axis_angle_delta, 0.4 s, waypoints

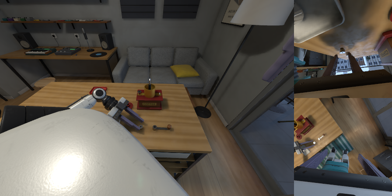R 370 -40 435, 0 0 -100, 0 -100 0, 128. L 304 313 41, 37 -75 -56, 90 44 0, 42. Base. Head 47 42. Camera 127 61 509, 51 54 -67, 73 -68 0

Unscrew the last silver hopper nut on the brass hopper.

right position: 0.0 0.0 0.0
left position: 0.6 0.9 5.8; rotation: 0.23 0.06 -0.97 19.5; gripper: 3.9
base: 0.0 0.0 0.0
